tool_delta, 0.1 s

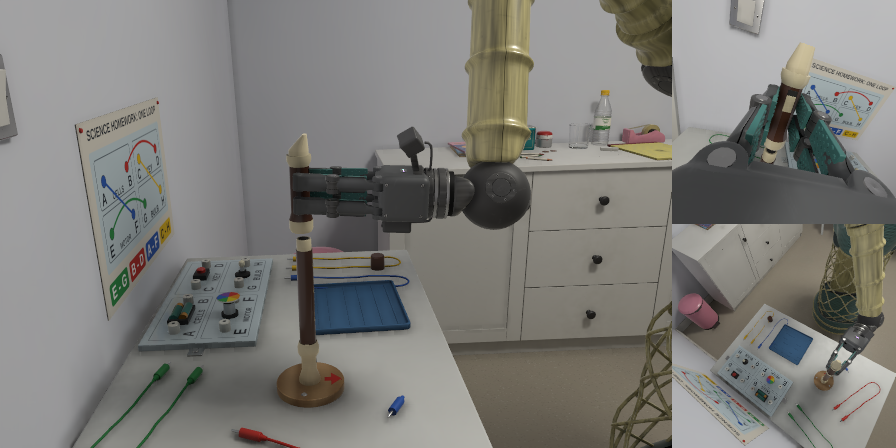R -39 177 700, -100 -3 7, 7 0 100, 24. Camera 465, -1 30 95, 100 3 0

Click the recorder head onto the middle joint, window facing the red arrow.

R498500500500500500492
